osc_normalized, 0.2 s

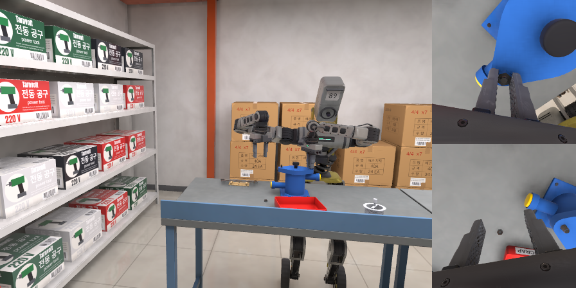R 389 -356 1047, 0 0 -100, -59 80 0, 52. L 375 -93 1002, 0 0 -100, -82 -57 0, 17. Base. Camera 2009 -240 1384, -96 -21 -17, -22 98 1

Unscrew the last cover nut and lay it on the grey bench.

[0.000, 0.000, 0.000, 0.000, 0.000, 0.000, 0.05, 0.000, 0.000, 0.000, 0.000, 0.000, 0.000, 1.00, 0.000, 0.000, 0.000]
